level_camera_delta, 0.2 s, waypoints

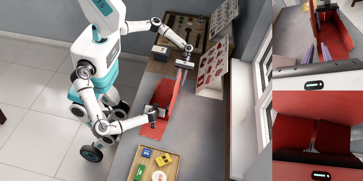R 174 1279 1052, 27 54 80, -95 3 31, 118. L 316 1223 1187, -27 60 -76, -94 0 33, 30. Base. Camera 1298, 1 74 68, 100 -2 0

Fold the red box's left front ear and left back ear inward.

R498514503505500502499 L490480550510488498535 B500500500
